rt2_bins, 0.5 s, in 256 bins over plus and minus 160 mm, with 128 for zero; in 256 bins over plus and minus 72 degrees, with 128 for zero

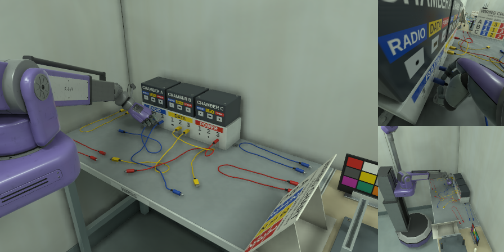R 681 325 785, 49 7 -87, 14 -99 0, 1, tips 16 32 105, 19 62 104, 7 32 71, -8 29 65, -18 31 57. Base. Camera -95 -701 1423, 62 63 -46, 70 -71 -2

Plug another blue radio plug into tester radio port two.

0 126 128 128 128 128 128 245 130 131 128 128 126 128 127 131 138 128 130 136 128 129 138 128 128 128
